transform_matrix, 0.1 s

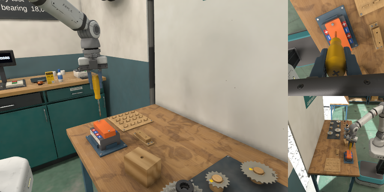R 437 326 259, 1 0 -100, 99 -16 1, 27. Camera 319 -433 446, 39 87 -31, 91 -42 -3
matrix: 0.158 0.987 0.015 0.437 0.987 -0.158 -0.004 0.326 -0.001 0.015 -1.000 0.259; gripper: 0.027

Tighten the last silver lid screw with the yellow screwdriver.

matrix: -0.299 0.954 0.017 0.435 0.954 0.300 -0.005 0.337 -0.010 0.015 -1.000 0.254; gripper: 0.000
